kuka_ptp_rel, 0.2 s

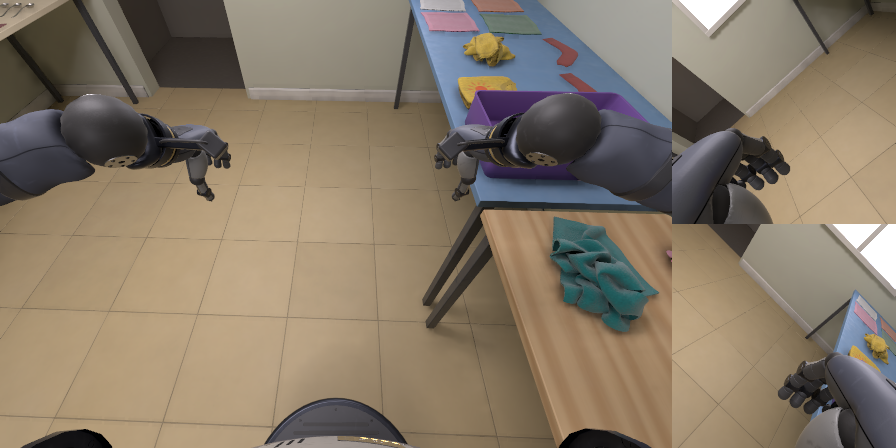R joints 77 61 -73 126 53 -75 57, 517 -206 1031, 10 0 -100, 98 15 9, 59, tips 14 10 124, 21 84 125, 4 84 125, -12 85 121, -28 87 109. L joints 85 63 -82 127 53 -72 61, 516 215 1033, 10 0 -99, -99 11 -10, 60, tips 15 -10 124, 21 -85 125, 4 -84 125, -13 -85 122, -28 -87 109. Torso joints 705. Base. Head 0 53. Camera 126 0 1408, 60 0 -80, 0 -100 0

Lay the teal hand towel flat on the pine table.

R: PTP_REL {A1 0.01, A2 0.05, A3 0.02, A4 0.09, A5 0.00, A6 -0.02, A7 0.04}
R: GRIP(59.7)
L: PTP_REL {A1 0.02, A2 0.04, A3 0.01, A4 0.09, A5 -0.01, A6 -0.04, A7 0.04}
L: GRIP(60.0)
SET_base({forward 9.0, left 0.0, turn_left 0.04})
